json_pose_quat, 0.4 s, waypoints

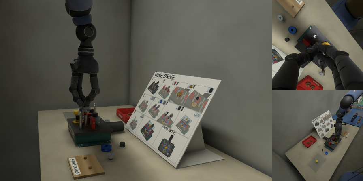R 547 -164 153, -2 1 -100, -64 77 2, 0, tips 0 -10 176, 15 8 178, -15 8 178. Camera 341 -1029 323, 44 89 -14, 90 -44 3
{"arm": {"position": [0.547, -0.164, 0.153], "rotation": [0.006, 0.338, -0.941, -0.009], "gripper": 0.000, "thumb": [0.000, -0.010, 0.176], "index": [0.015, 0.008, 0.178], "middle": [-0.015, 0.008, 0.178]}}

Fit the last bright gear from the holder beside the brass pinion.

{"arm": {"position": [0.547, -0.164, 0.149], "rotation": [0.005, 0.338, -0.941, -0.010], "thumb": [0.000, 0.003, 0.170], "index": [0.015, -0.004, 0.173], "middle": [-0.015, -0.003, 0.173]}}
